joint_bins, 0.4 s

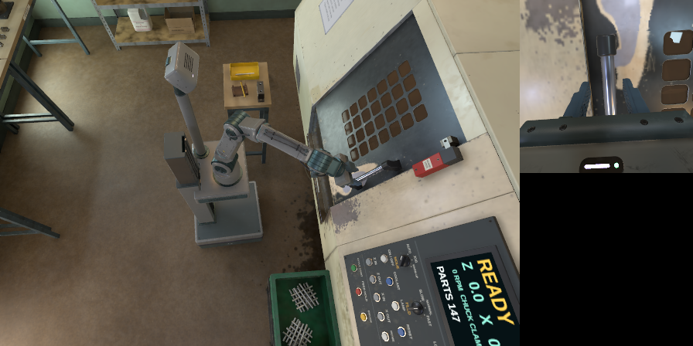R joints 26 10 -18 71 36 62 -46, 562 -297 515, 75 -5 -66, 6 100 -1, 46. Torso joints 511. Base. Camera 129 -704 1545, 7 41 -91, 99 -13 1

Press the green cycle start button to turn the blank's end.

153 126 119 149 156 116 84 14 128 128 128 128
